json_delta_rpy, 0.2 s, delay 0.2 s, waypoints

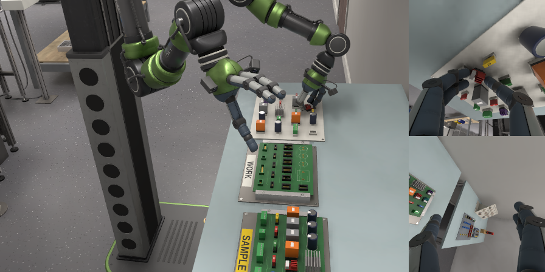R 460 -583 363, 67 -62 -41, 30 -28 91, 126, tips 0 -75 146, 12 74 147, -12 74 147. L 553 90 26, -15 29 -95, -68 -72 -12, 26, tips 0 22 145, 12 -21 147, -12 -21 147. Base. Camera 526 -1275 787, -21 81 -54, 98 20 -8

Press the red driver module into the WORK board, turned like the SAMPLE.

{"right": {"position": {"x": 0.2, "y": -0.4, "z": 0.3}, "index": {"index_x": 0.0, "index_y": -0.1, "index_z": 0.0}, "middle": {"middle_x": 0.0, "middle_y": -0.1, "middle_z": 0.0}}, "left": {"position": {"x": 0.2, "y": -0.8, "z": 0.4}, "grip": 0.11, "thumb": {"thumb_x": 0.0, "thumb_y": -5.3, "thumb_z": 0.0}, "index": {"index_x": 0.0, "index_y": 6.5, "index_z": 0.1}, "middle": {"middle_x": 0.0, "middle_y": 6.6, "middle_z": 0.0}}}
